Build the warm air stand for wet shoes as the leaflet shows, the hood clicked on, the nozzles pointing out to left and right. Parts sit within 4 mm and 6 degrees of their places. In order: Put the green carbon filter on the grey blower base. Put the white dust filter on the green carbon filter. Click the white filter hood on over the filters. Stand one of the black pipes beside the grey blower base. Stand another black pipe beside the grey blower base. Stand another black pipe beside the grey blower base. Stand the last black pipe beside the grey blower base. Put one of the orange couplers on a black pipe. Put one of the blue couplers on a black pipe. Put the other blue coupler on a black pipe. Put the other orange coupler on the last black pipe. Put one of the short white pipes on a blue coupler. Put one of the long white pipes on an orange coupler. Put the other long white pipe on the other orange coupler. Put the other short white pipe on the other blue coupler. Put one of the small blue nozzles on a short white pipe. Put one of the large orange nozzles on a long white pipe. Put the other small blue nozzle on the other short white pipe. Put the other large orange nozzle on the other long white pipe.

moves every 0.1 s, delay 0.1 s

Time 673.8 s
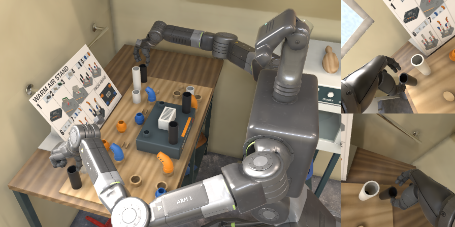C541 R463718602500600500430500571045t515517624i524577625m507576625r490540566l479539559e553669554 L413718436500600500593500462044t515483624i524424625m507423625r490460566l479461559e477679359

R501503498 L501503499
R501508498 L502508499
R501514498 L502515499
R500517498t500503500i500497500m500497500 L501518499t500498500i500502500m500502500
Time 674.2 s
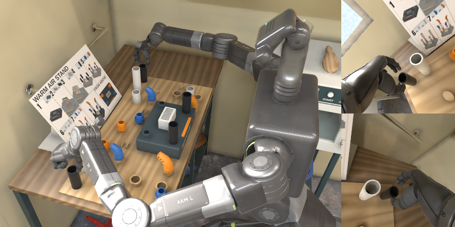C541 R463721602500600500430500571045t515517624i524577625m507576625r490540566l479539559e553670554 L413721436500600500593500462044t515483624i524424625m507423625r490460566l479461559e478680359

R500514498t500508500i500491500m500492500 L501515499t500492500i500508500m500508500
R500509498t500512500i500488500m500488500 L501509499t500489500i500511500m500512500
Rt500511500i500492500m500489500 L501503499t500489500i500511500m500511500
R501500499t500501500i500499500m499500500 Lt501495499i499502499m500500499
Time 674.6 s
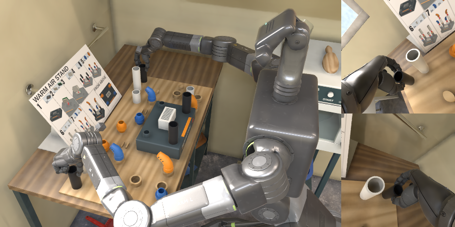C541 R462726602500600500430500571032t515522625i524569626m507568626r490540566l479539559e553672553 L413726436499600500593500462032t515477625i524430626m507431626r490460566l479461559e479683360

Rt502515496i499493498m499495497r500500499l500500499e499497500 L501501499500500499500t502480494i498507497m499505496r500500498l500499498
Rt503529490i498486495m499488494r500500497l500500497 Lt504466487i498514495m499512494r500500497l501500497
Rt504538485i497481494m499483493 Lt504466486i498518495m499515494r500500497l501499497
Ri497481493r500500497l501501498 Lt504465486i498521494m499518494r500500497l501499498
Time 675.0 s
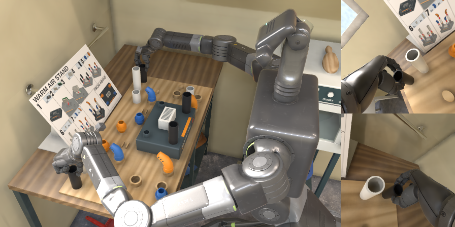C541 R463727602500600500430500571029t515524624i524569625m506568625r490540564l479540557e552671553 L413726436500600500593500462029t515474624i524429625m506431624r490460563l479461557e478683360

R501495498t504537485i497479493m500482493r500500497l501501498 L500496499r500500497l501499498
R501489498l501501498 L500492498l500500498
R501480498r500500497l500500498 L501484499t504468488i497519495m500515494r500500497l500500498
R503474496500499501500 L503477499t503475492i498515496m500511496l500500498e497488498
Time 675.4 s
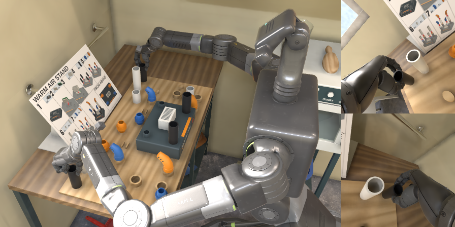C541 R463725601500600500430500571029t515524624i524569625m507568625r490540561l479541554e553671554 L413725436500600500593499462029t515475624i524430625m505432625r490460560l479460554e478683360

R511473488500496501500r500501497l500500498 L511475501501501500500r500499497l500499498
R519475479500491500500 L521477504500502500500i498515496m500511496
R527477468500486500500 L533479509500504500500r500499498l500499499
R530479460500482500500r500501499l500501499 L541479513500505500500
